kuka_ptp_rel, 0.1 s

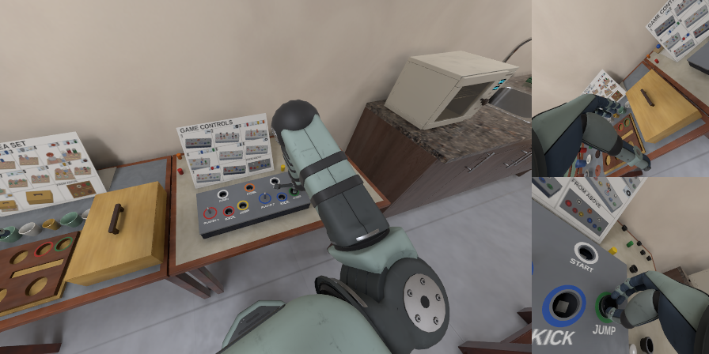R joints 117 2 -21 111 2 25 34, 474 -387 880, 0 -1 -100, 77 -64 1, 14, tips 12 26 104, 20 52 105, 5 52 105, -8 34 56. L joints 161 67 55 118 81 -9 -41, 436 333 1196, 1 0 -100, -100 -1 -1, 81, tips 13 10 103, 18 -89 104, 3 -89 105, -11 -90 102. Torso joints 789. Base. Head -30 49. Camera 119 -35 1519, 57 -32 -76, -49 -87 0

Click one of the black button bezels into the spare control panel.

R: PTP_REL {A1 1.30, A2 0.28, A3 -0.70, A4 1.10, A5 -0.72, A6 0.09, A7 -0.99}
R: GRIP(28.5)
R: SET_thumb({thumb_x 0.0, thumb_y -5.1, thumb_z 0.0})
R: SET_index({index_x 0.0, index_y 4.9, index_z -0.1})
R: SET_middle({middle_x 0.0, middle_y 3.9, middle_z 0.0})
L: PTP_REL {A1 0.27, A2 0.30, A3 0.03, A4 0.19, A5 0.24, A6 -0.04, A7 -0.07}
